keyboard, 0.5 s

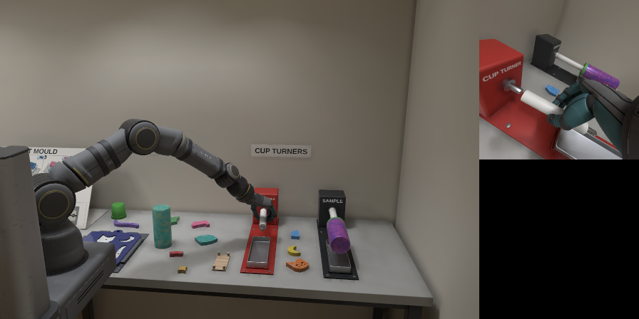R 73 533 1271, 5 92 38, 99 0 -14, 18, tips 13 24 104, 18 53 106, 4 56 104. Base. Camera 613, 0 25 97, 100 1 0

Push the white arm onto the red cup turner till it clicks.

> r2 w8 k1 e2 x15
